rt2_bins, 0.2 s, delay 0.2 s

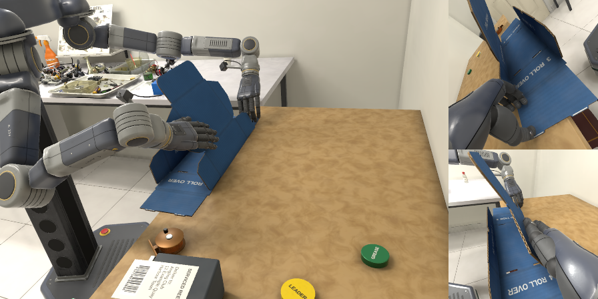R 427 -244 851, -28 51 -82, 82 57 7, 30, tips 55 104 74, 27 144 97, 4 154 102, -18 145 98, -40 122 85. L 623 96 778, 12 -6 -99, 31 95 -2, 42, tips 14 -18 125, 21 -75 126, 4 -75 125, -13 -76 122, -27 -78 109. Base. Camera 615 -1019 1246, -7 88 -46, 99 2 -12

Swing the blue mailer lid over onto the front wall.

0 133 125 123 87 142 155 178 127 128 129 128 128 128 128 128 128 128 128 128 128 128 128 128 128 128 128 128 128 148 128 128 128 128 128 128 128 128 128 128 128 128 128 128 128 128 128 128
